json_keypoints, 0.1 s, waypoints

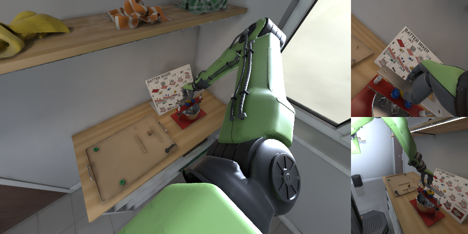R 503 -509 226, 0 -12 -99, 100 -6 1, 24, tips 15 27 124, 24 66 125, 6 66 125, -11 43 56. Base. Head -41 53. Camera 106 -49 785, 46 -40 -80, -65 -76 0
{"arm": {"points": [502.5, -494.1, 345.2, 480.7, -507.3, 225.8, 524.8, -509.9, 226.2], "thumb": [15.3, 26.8, 124.1], "index": [23.7, 65.9, 125.3], "middle": [6.0, 66.0, 125.1], "ring": [-10.7, 43.2, 55.6]}, "base": [0.0, 0.0, 0.000], "head": [-0.713, 0.919]}

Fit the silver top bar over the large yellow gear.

{"arm": {"points": [502.3, -493.0, 325.0, 488.1, -507.6, 205.8, 517.4, -509.6, 206.2], "thumb": [17.1, 54.8, 114.2], "index": [21.8, 51.1, 120.3], "middle": [5.3, 52.3, 119.1], "ring": [-10.7, 42.3, 56.4]}, "base": [0.0, 0.0, -0.001], "head": [-0.697, 0.920]}
